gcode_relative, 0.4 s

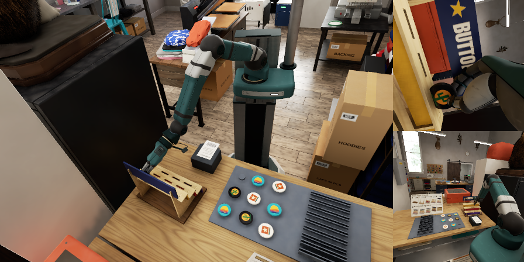R 674 -414 1063, 30 -63 -72, 91 -3 40, 12, tips 15 33 124, 24 61 125, 7 61 125. Base. Camera 1194 41 1845, -69 -26 -68, -23 96 -13

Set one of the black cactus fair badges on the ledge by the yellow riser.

G91 G1 X-1.4 Y0.4 Z12.1 A0.0 B0.0 C0.0 S12.0
